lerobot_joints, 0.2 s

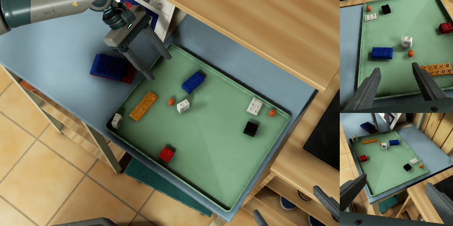R joints 27 66 5 119 -76 83 -20, 529 -355 244, 41 64 -65, 84 -54 0, 128. L joints 78 39 -80 82 -66 64 -56, 692 114 82, 0 -67 -74, -100 0 1, 68. Torso joints 668. Camera 293 -239 1140, 27 22 -94, 59 -81 -2
{"right_j1.pos": 27.0, "right_j2.pos": 65.8, "right_j3.pos": 4.7, "right_j4.pos": 118.7, "right_j5.pos": -75.9, "right_j6.pos": 82.8, "right_j7.pos": -19.7, "right_grip.pos": 100, "left_j1.pos": 78.1, "left_j2.pos": 39.4, "left_j3.pos": -80.1, "left_j4.pos": 81.8, "left_j5.pos": -65.5, "left_j6.pos": 64.4, "left_j7.pos": -55.9, "left_grip.pos": 53, "t1.pos": 667.7}

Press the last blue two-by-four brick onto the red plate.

{"right_j1.pos": 26.9, "right_j2.pos": 65.8, "right_j3.pos": 4.8, "right_j4.pos": 118.7, "right_j5.pos": -75.9, "right_j6.pos": 82.8, "right_j7.pos": -19.8, "right_grip.pos": 100, "left_j1.pos": 76.7, "left_j2.pos": 29.9, "left_j3.pos": -77.5, "left_j4.pos": 69.6, "left_j5.pos": -61.8, "left_j6.pos": 68.1, "left_j7.pos": -65.4, "left_grip.pos": 53, "t1.pos": 667.7}
